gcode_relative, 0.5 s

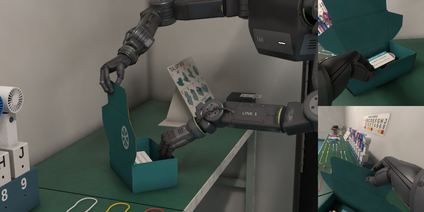R 628 -55 1065, 16 50 -85, 98 -1 18, 0, tips 13 36 104, 17 45 105, 2 44 104, -11 42 103, -24 43 92. L 497 17 876, 11 -50 -86, -99 2 -14, 0, tips 13 -33 104, 17 -41 105, 5 -41 105, -11 -40 103, -23 -41 92. Base. Camera 1061 1322 1369, -37 -90 -24, -92 39 -1

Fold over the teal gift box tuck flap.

T1 G91 G1 X-16.1 Y-0.1 Z-3.6 A-0.5 B-18.4 C0.2 S0.0
T1 M100 (thumb) -0.5 -0.5 1.2
T1 M100 (ring) 0.1 -1.0 -0.8
T1 M100 (little) 0.4 -1.0 0.1
T2 G91 G1 X0.0 Y0.0 Z0.0 A0.0 B0.0 C0.0 S0.2
